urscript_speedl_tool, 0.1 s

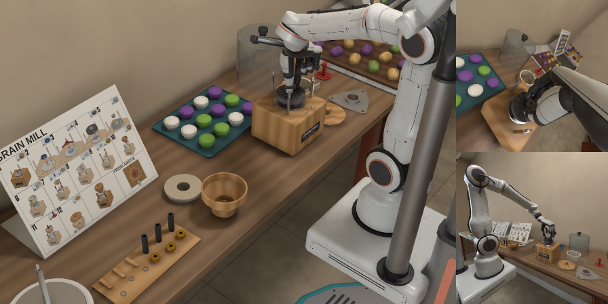R 203 1081 1652, 1 100 -1, 27 1 96, 21, tips 21 45 177, 34 87 178, 9 88 178, -14 57 92, -30 56 82. Base. Camera 1275, 1 63 78, 100 -1 0

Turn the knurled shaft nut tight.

speedl(in_tool([-0.001, 0.004, 0.004, 0.00, -0.02, 0.16]), a=5)
rq_move(246)
set_thumb([0.000, 0.000, 0.000])
set_index([0.000, 0.000, 0.000])
set_middle([-0.004, 0.013, 0.003])
set_ring([0.000, 0.000, 0.000])
set_little([0.000, 0.000, 0.000])
set_base([0.000, 0.000, 0.00])
